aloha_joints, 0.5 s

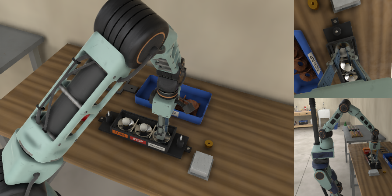R joints 42 39 29 107 -27 41 -87, 479 -157 913, 1 1 -100, -100 1 -1, 23. Torso joints 397. Base. Camera -139 -317 1660, 69 25 -68, 38 -93 4
[0.742, 0.676, 0.513, 1.866, -0.471, 0.720, -1.520, 0.17, 0.397, 0.000, 0.000, 0.000]

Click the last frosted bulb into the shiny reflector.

[0.746, 0.662, 0.520, 1.872, -0.462, 0.729, -1.523, 0.00, 0.396, 0.000, 0.000, 0.000]
